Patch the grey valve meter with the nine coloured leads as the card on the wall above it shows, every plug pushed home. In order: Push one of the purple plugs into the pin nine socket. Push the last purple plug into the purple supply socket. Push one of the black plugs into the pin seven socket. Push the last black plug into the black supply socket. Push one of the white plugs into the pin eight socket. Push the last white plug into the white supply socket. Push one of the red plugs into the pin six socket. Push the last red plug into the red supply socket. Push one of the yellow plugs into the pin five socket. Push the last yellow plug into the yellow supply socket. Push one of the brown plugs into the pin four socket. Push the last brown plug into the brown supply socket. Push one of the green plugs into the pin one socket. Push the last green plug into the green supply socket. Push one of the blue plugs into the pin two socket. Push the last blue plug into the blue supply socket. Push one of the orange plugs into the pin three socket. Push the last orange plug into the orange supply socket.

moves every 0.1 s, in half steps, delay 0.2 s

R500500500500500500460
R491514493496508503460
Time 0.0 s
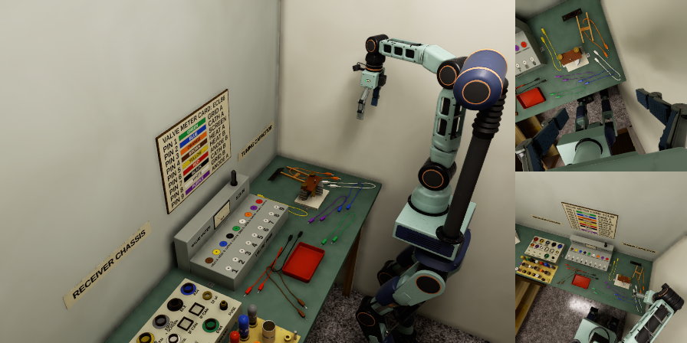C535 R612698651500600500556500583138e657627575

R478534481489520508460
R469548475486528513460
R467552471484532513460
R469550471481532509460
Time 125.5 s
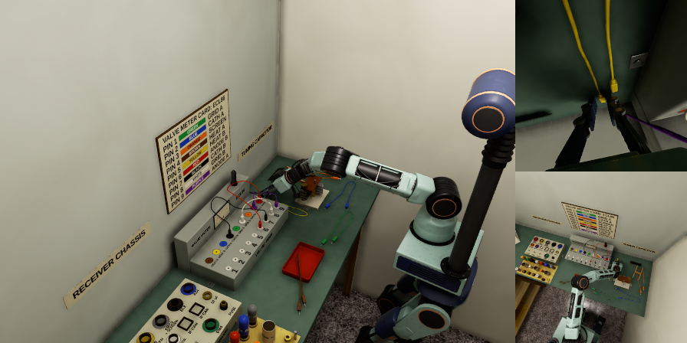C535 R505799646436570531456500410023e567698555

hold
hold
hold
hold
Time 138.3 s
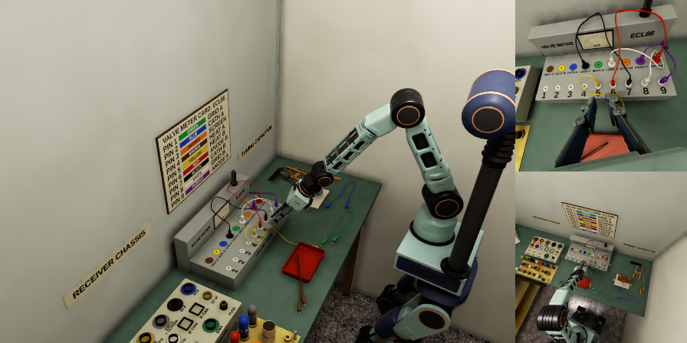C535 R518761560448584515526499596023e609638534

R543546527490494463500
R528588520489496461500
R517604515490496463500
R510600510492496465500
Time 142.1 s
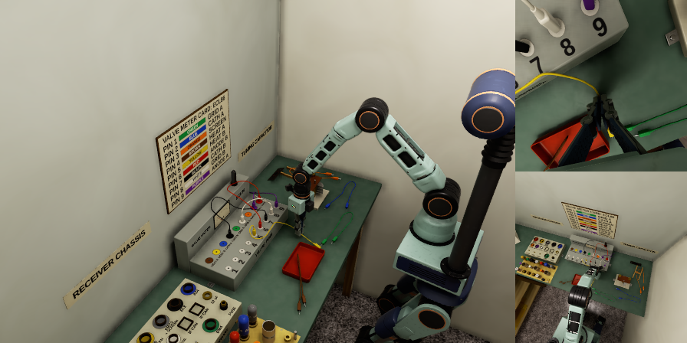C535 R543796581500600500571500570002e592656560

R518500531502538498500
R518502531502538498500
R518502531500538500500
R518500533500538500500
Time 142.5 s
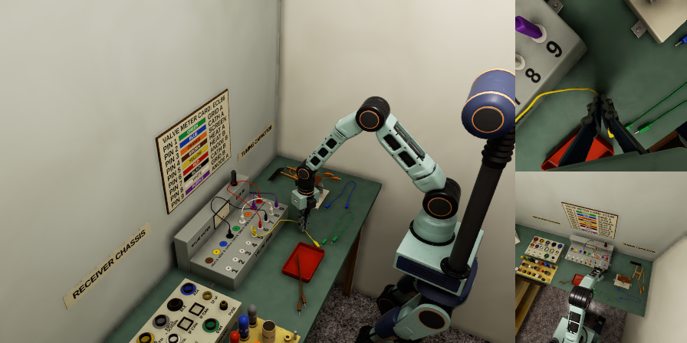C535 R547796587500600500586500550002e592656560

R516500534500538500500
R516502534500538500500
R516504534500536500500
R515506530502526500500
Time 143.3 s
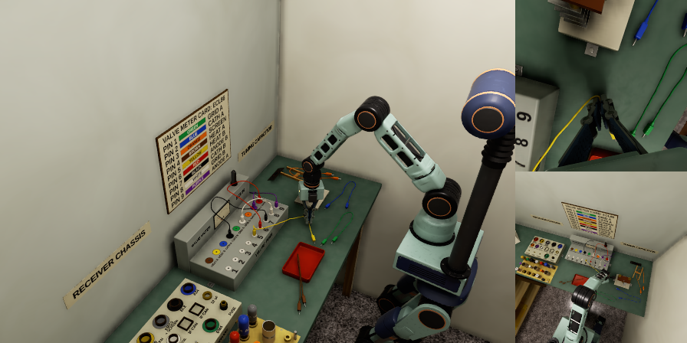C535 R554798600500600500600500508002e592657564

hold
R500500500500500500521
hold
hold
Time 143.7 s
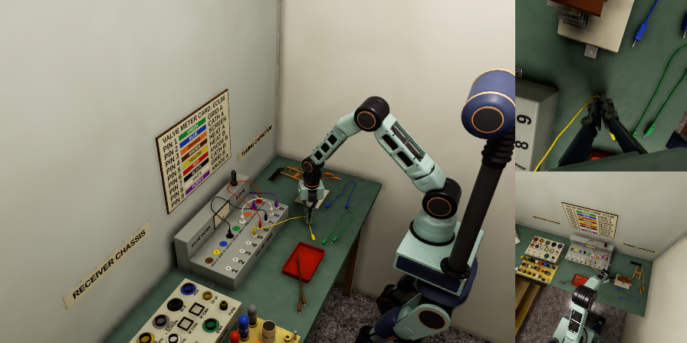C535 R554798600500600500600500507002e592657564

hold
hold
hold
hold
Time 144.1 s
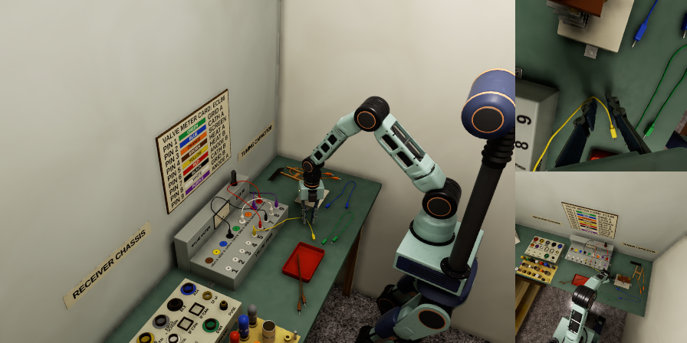C535 R554798600500600500600500507023e592657564

hold
R500482500494500499500
R502468498486500500500
R502468500476500500500
R502482498467500498500
R501488496463502496500
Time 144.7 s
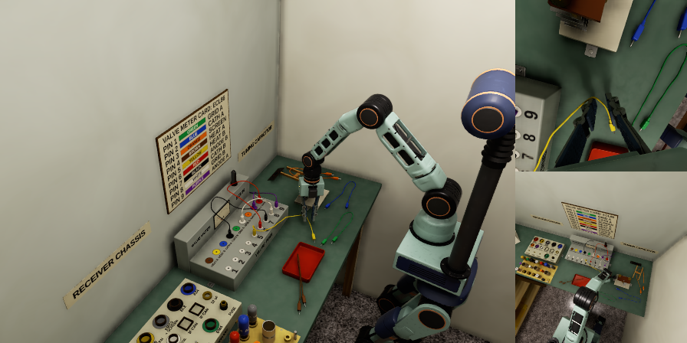C535 R554794599500600493600501507023e595656566

R503490493463502496500
R502492489463502498500
R502496489463500498500
R504498489463500498500
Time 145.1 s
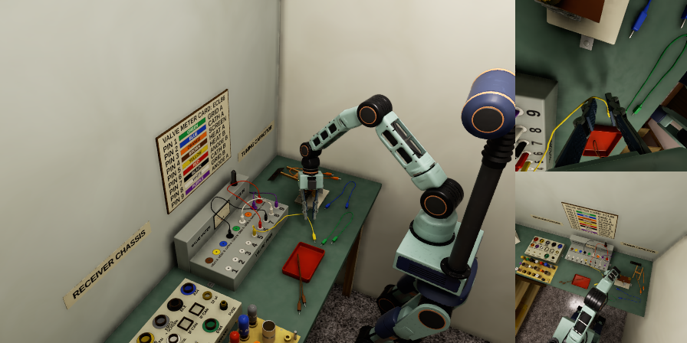C535 R554791598502595467600500506023e598661577

R504500487463502498500
R504502487463502498500
R504504487465500498500
R505504483471500497500
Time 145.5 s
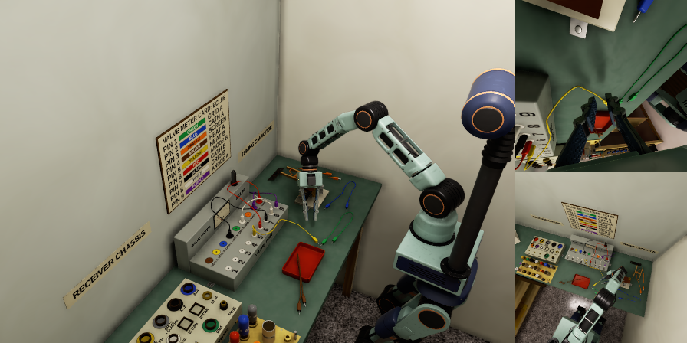C535 R555790596503582443600500505023e599672589

R506502479484502499500
R505502485492502499500
R501500496498500500500
hold
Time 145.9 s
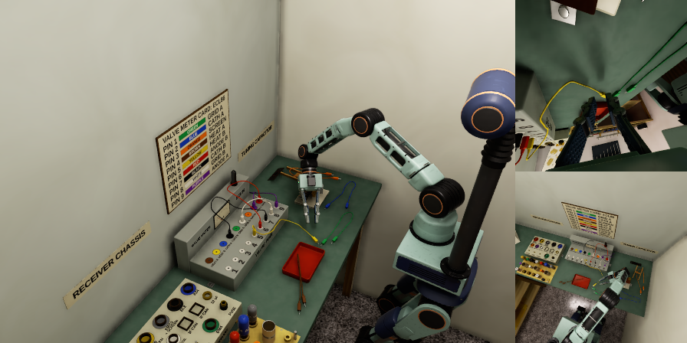C535 R556791592503571429600500504023e599682596

R500500498
hold
hold
hold
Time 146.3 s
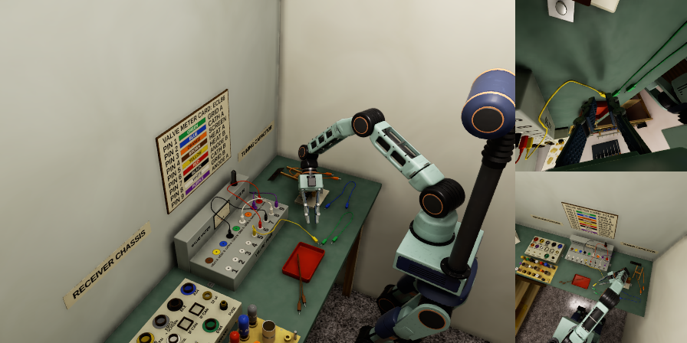C535 R556791592503571429600500505023e599682595

R502502486502486500500
R503504469502472500500
R501506459502466500500
R502508463502466500500
R502510463500464500500
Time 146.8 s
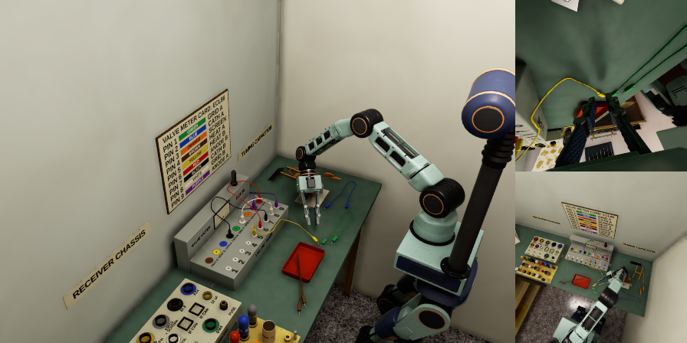C535 R556792587513571431598500518023e595682592

R500514465498466500500
R501524469498474500500
R502530475498480500500
R502530486
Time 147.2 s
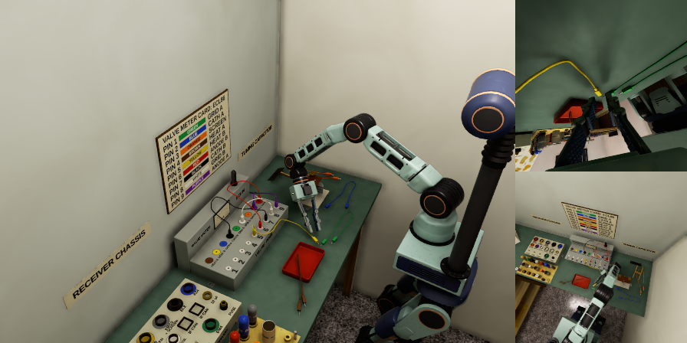C535 R556794580529571436591500542023e589685587

R501524496
R502514500500500500500
hold
R500502500502500500500
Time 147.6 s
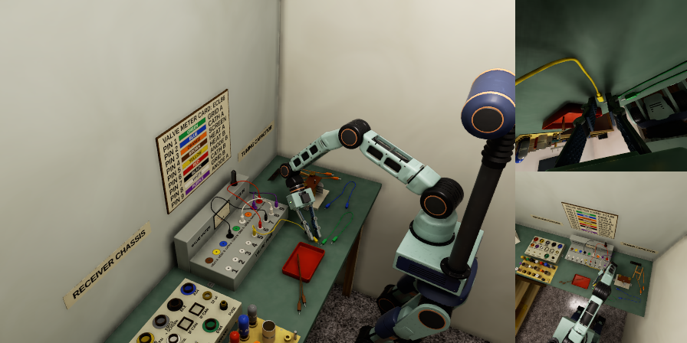C535 R557800577533571438588500548023e586689587

hold
R500502500500500500477
hold
hold
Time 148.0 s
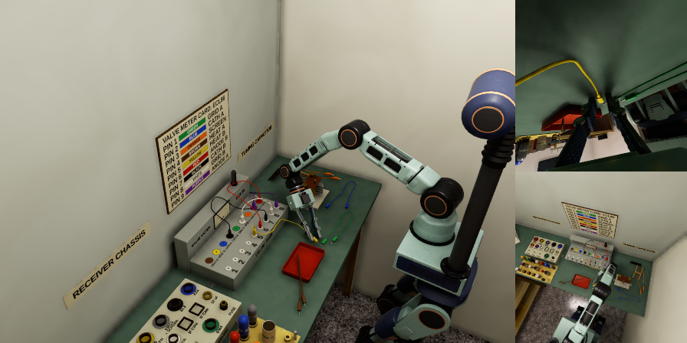C535 R557800577534571438588500548023e586689587

R498502500
hold
hold
hold
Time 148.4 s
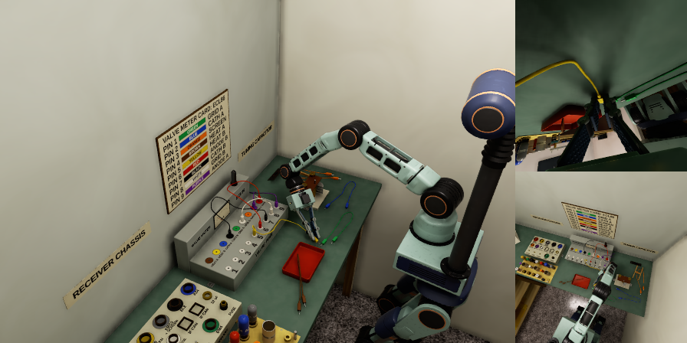C535 R557800577534570438588500548011e586690587

hold
R498476498503500504500
R493450495506500509500
R481428483509498519500
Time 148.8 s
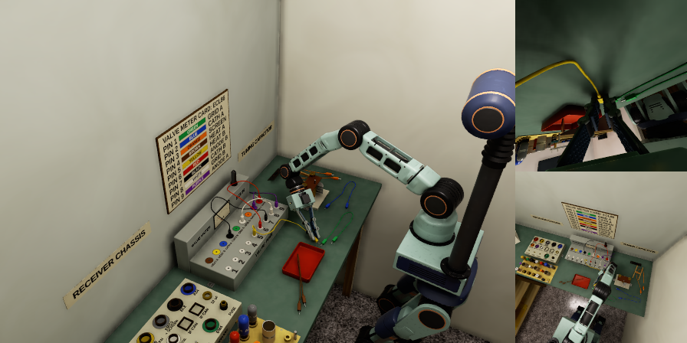C535 R557800577534570438588500548010e586690587

R466420469513496526500
R454422457515494530500
R442428449518494531500
R437436444518494531500
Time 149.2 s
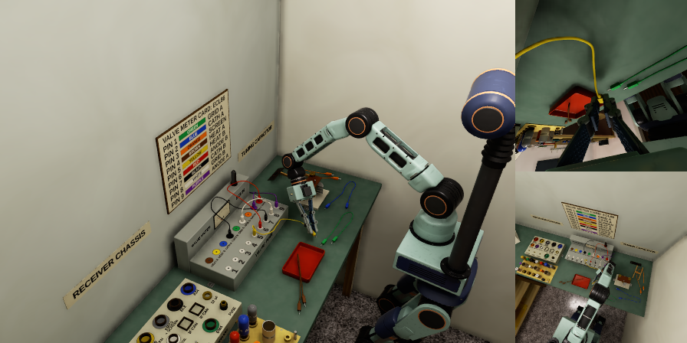C535 R553787574525578443587508549010e591672581

R433440443518494531500
R433444441520494531500
R431446441522494531500
R428448439522492531500
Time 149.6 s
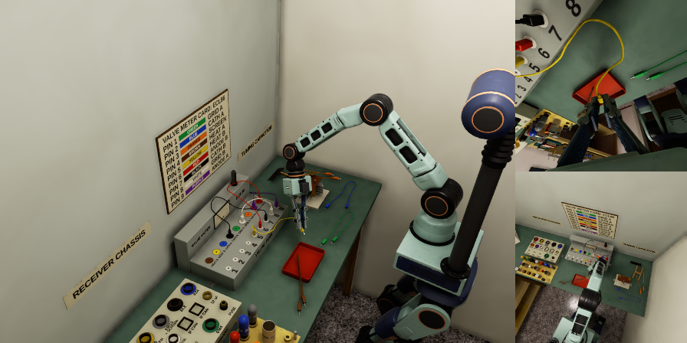C535 R539772562508589456581520555010e598655569

R427450442524492530500
R423454444523492528500
R422458449525492528500
R417462456525492528500
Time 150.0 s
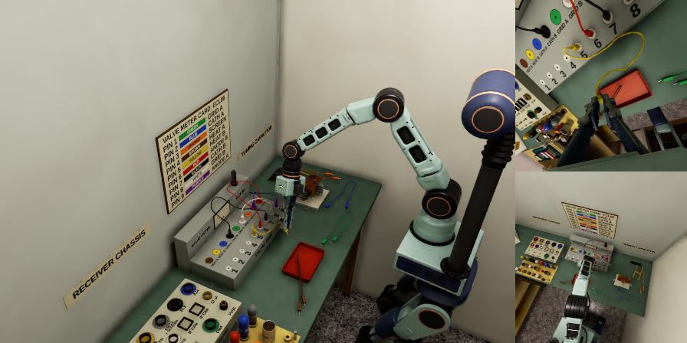C535 R524761550489595472572527564010e603645555

R414466460527494526500
R407474468527494526500
R402482476527492526500
R401492491529492525500
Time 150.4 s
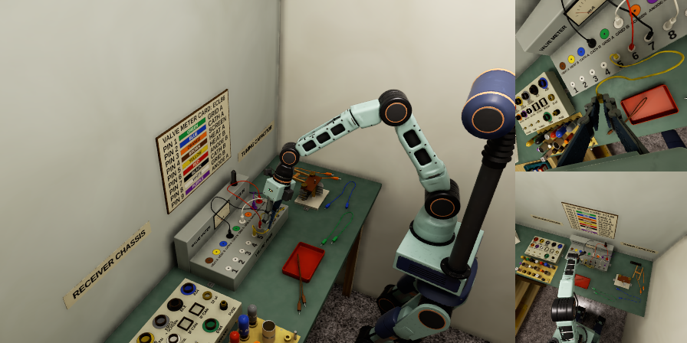C535 R506752540471595489563527573010e602642543

R401502501530494523500
R400518507530494523500
R404534511532494523500
R419558512532496523500
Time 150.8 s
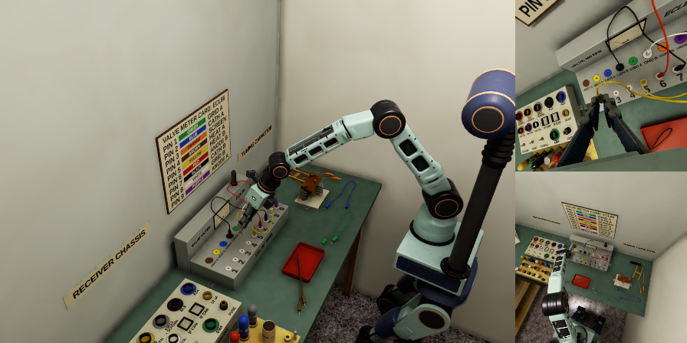C535 R482750537454588509553520582010e591650529

R437578509532496521500
R462586505529496517500
R484580503525498514500
R497558505516500509500
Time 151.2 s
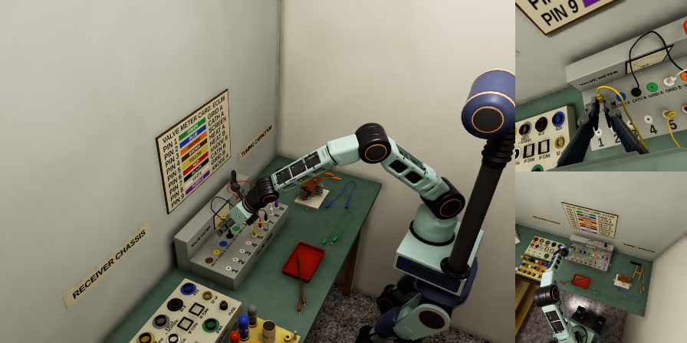C535 R466763538441577526548508588010e580665511

R501540506
R503524506
R503512504
hold
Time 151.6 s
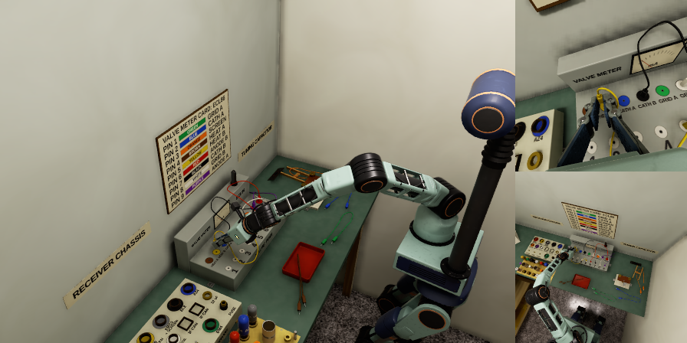C535 R464773538437571532547502588010e578673501

hold
hold
hold
hold
R502506500
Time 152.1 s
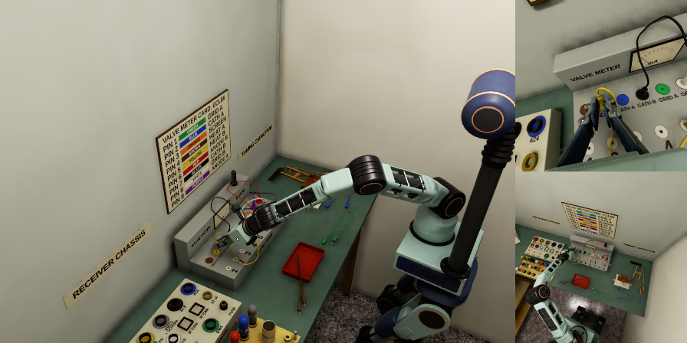C535 R465775539437571532547502588010e578674501

R502510500
R502514500
R500514500
R500512500
R500510500
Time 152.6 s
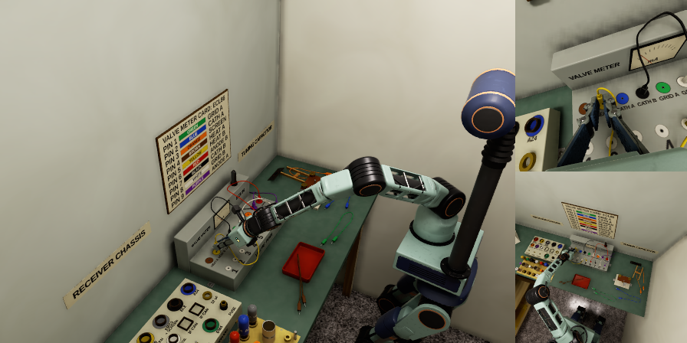C535 R465777538437571532547502588010e577675500

R500510502
R502512502
hold
hold
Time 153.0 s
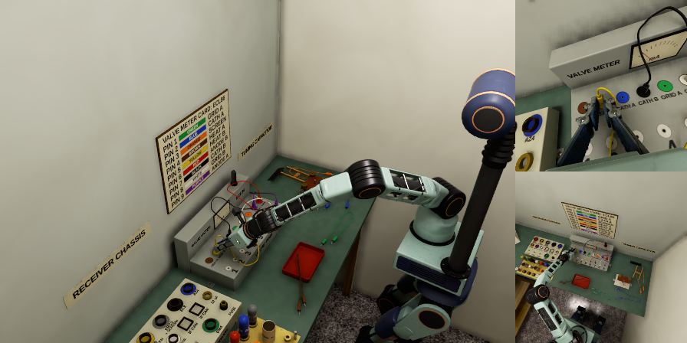C535 R465778538437570532547502588010e577676499

hold
R500518500
R500526500
R500532500502500500500
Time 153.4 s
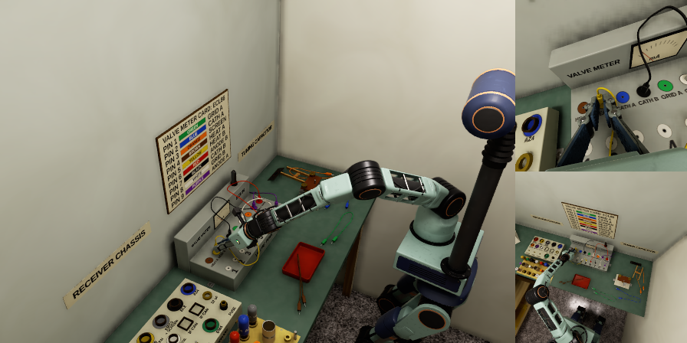C535 R465779538436570532547502588010e577677498

R500536500502500502500
R500538500
R500532502499500496500
R498530502496500490500
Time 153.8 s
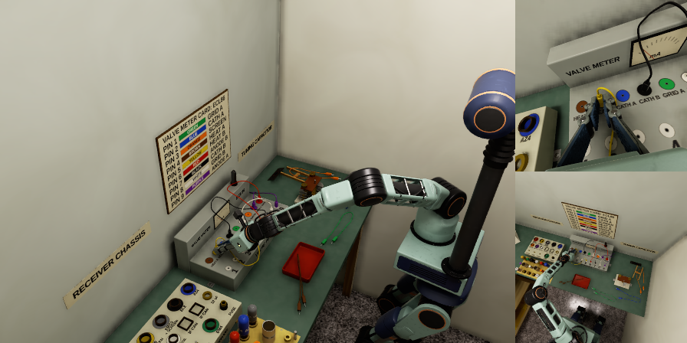C535 R465781538434568533547502588010e577680495

R496530503494500487500
R496530503494500487500
R498528502494500489500
R498520500497500494500
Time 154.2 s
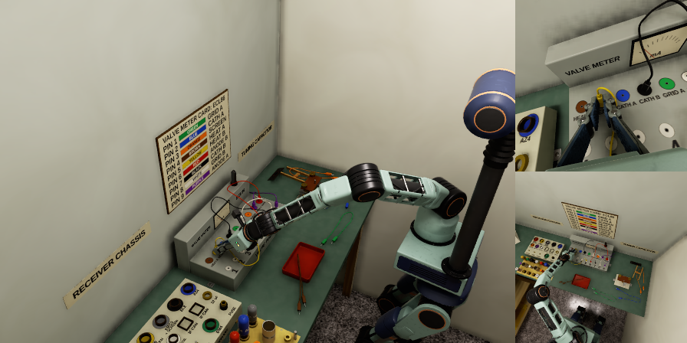C535 R465781538437571532547502588010e576679498

R500510500500500500500
R502504500502500502500
R500500500500500502500
R500498500
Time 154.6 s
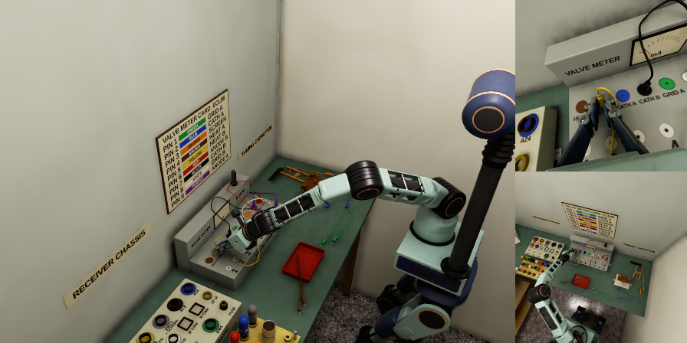C535 R465781538437571532547502588010e576678500

hold
hold
hold
R500498500500500500512
hold
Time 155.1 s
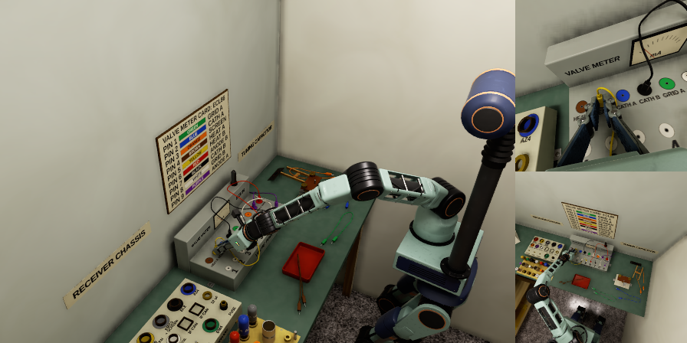C535 R465781538437571532547502588010e577678499

hold
hold
R504498499
R519480493
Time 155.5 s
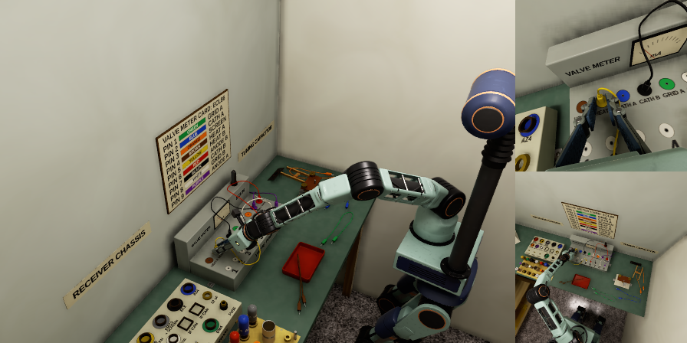C535 R465781538437571532547502588023e577678499

R537460481
R562450469489504496500
R579450464478512490500
R586466467471516485500e546412563
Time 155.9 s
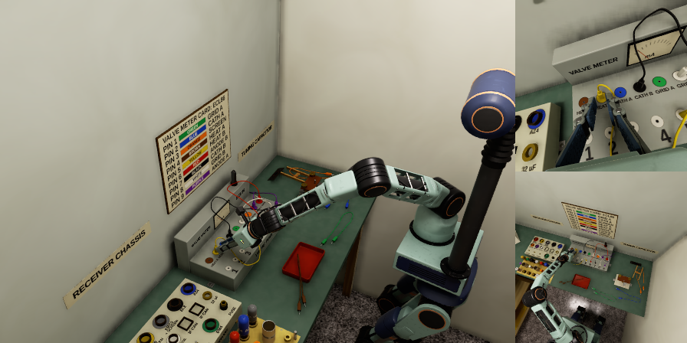C535 R472774534438572530548504588023e583668497

R586484467469518483500e537428571
R578498472470520481500
R572506473470520481500
R565512474468520481500
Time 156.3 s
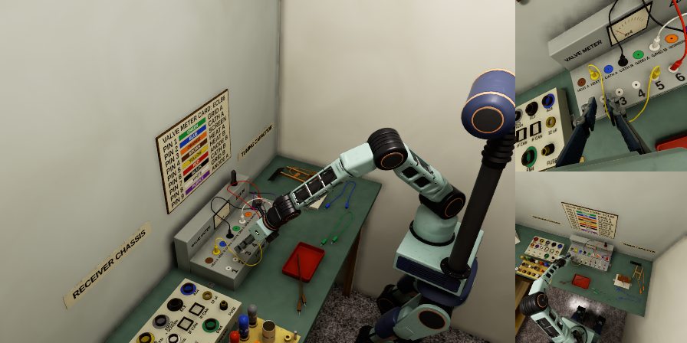C535 R488769528448582522558516580023e590655506

R559516479468518481500
R556516482468518481500
R552518483468518481500
R548516484468518481500
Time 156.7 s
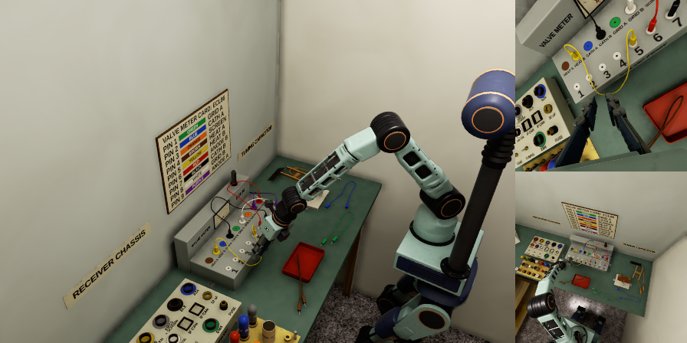C535 R502771523461592509571524566023e594649518

R544516486468516479500
R544518486468516479500
R542518487468514479500
R540518487468514479500
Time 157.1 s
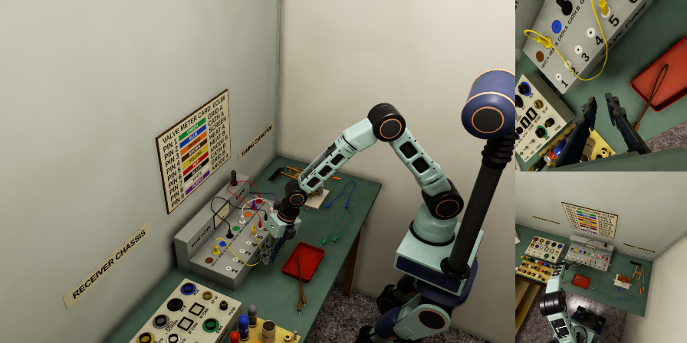C535 R512775520474596492582527550023e594647531

R537518490468514481500
R537520490468514479500
R535518492468512479500
R535520490468510477500
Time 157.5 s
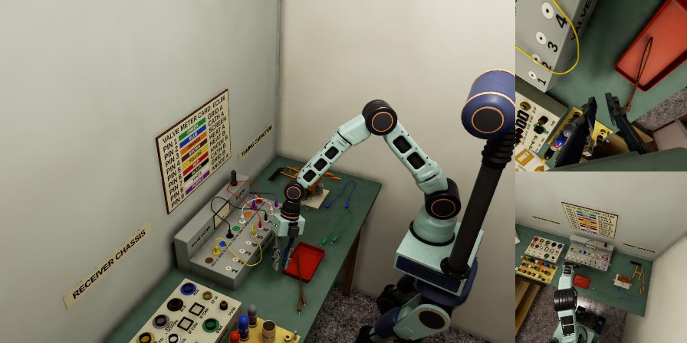C535 R521779517486595471591524535023e593650544

R535522490468510477500
R533522490470510477500
R533522492470508477500
R531526493470508477500
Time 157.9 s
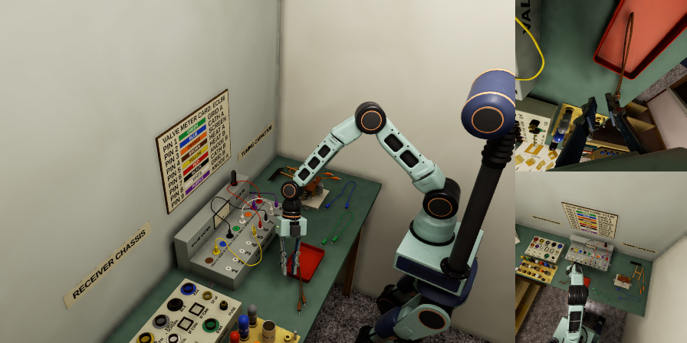C535 R529784515499585448597514521023e588659559

R531528491472506477500
R529524491478504481500
R527522493488502488500
R515514495495502495500
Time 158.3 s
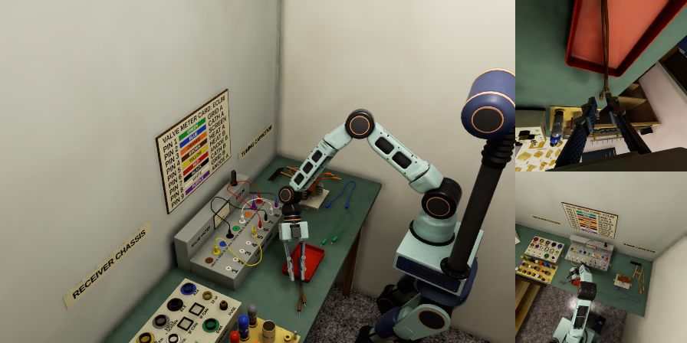C535 R535789513508574433599503515023e585668567

hold
hold
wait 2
R498500476504508499500
R497502450506516501500
